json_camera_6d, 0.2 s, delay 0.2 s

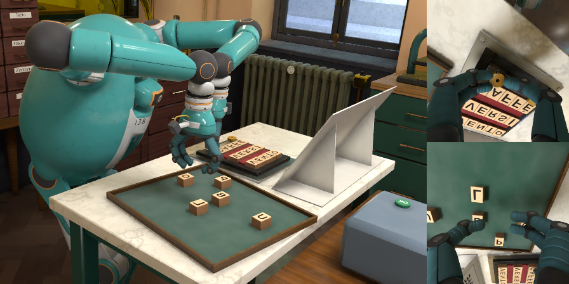R -41 63 1099, -6 94 34, -78 -26 57, 38, tips 0 -28 129, 12 26 131, -12 26 131. L 2 11 1396, -6 93 35, 17 -34 93, 16, tips 0 18 129, 12 -15 131, -12 -16 131. Base. Camera 523, 6 -94 -34
{"right": {"position": [-0.041, 0.063, 1.099], "rotation": [-0.625, 0.232, -0.745, -0.778, -0.257, 0.573], "gripper": 0.038, "thumb": [0.000, -0.028, 0.129], "index": [0.012, 0.026, 0.131], "middle": [-0.012, 0.026, 0.131]}, "left": {"position": [0.002, 0.011, 1.396], "rotation": [-0.985, -0.110, 0.136, 0.166, -0.341, 0.925], "gripper": 0.016, "thumb": [0.000, 0.018, 0.129], "index": [0.012, -0.015, 0.131], "middle": [-0.012, -0.016, 0.131]}, "base": [0.000, 0.000, 0.000]}

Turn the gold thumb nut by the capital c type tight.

{"right": {"position": [-0.041, 0.063, 1.099], "rotation": [-0.625, 0.233, -0.745, -0.778, -0.257, 0.573], "gripper": 0.038, "thumb": [0.000, -0.028, 0.129], "index": [0.012, 0.026, 0.131], "middle": [-0.012, 0.027, 0.131]}, "left": {"position": [0.001, 0.010, 1.396], "rotation": [-0.911, 0.092, -0.403, -0.409, -0.341, 0.846], "gripper": 0.029, "thumb": [0.000, 0.025, 0.129], "index": [0.012, -0.023, 0.131], "middle": [-0.012, -0.023, 0.130]}, "base": [0.000, 0.000, 0.000]}
